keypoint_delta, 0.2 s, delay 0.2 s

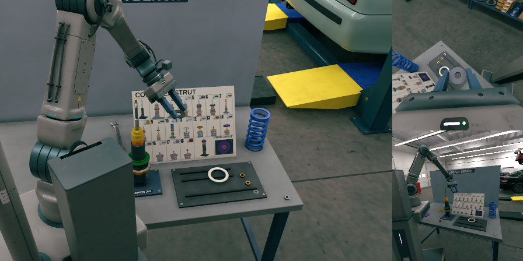R -16 704 998, 63 71 -33, -47 1 -88, 42. Base. Camera 1053, 4 62 79, 100 -6 0

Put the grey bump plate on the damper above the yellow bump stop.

R421441497499501502507500509 B500500500
